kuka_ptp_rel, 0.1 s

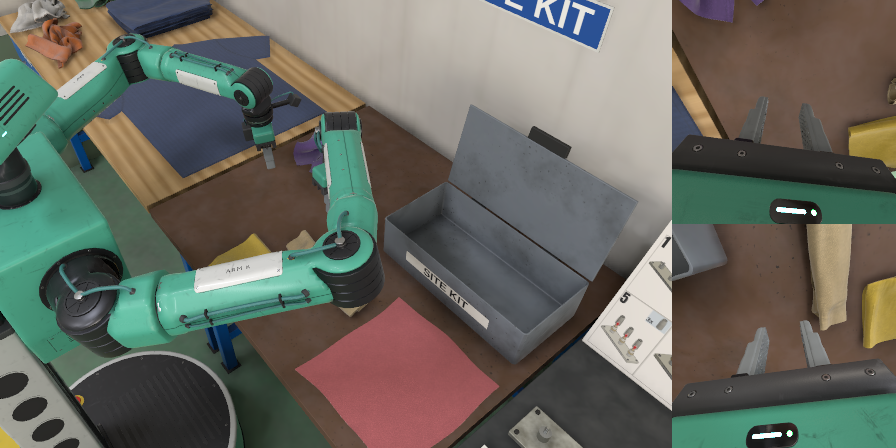R joints 105 36 -101 94 -77 87 -29, 616 -174 128, -3 1 -100, -100 9 3, 37. L joints 96 28 -88 99 91 -92 46, 593 76 124, 9 0 -100, -43 -90 -4, 37. Torso joints 513. Base. Camera 48 -903 1012, 42 56 -71, 78 -62 -2

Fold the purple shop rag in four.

R: PTP_REL {A1 0.83, A2 -1.14, A3 0.11, A4 -1.69, A5 0.83, A6 1.04, A7 2.43}
L: PTP_REL {A1 1.32, A2 0.10, A3 -0.64, A4 -2.14, A5 1.72, A6 -0.26, A7 -2.58}
SET_torso({t1 -10.7})
